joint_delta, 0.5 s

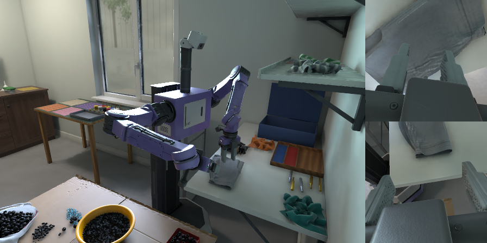R joints 137 77 36 94 7 -103 -65, 442 -318 190, -17 80 -57, 98 20 0, 94. L joints 134 -6 52 97 -23 -66 61, 405 -64 109, 1 3 -100, -47 -88 -3, 45. Torso joints 692. Base. Camera 887 -968 651, -62 71 -33, 75 67 2

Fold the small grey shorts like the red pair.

R500499500500501500500500 L468408493399545474675500 B500500500
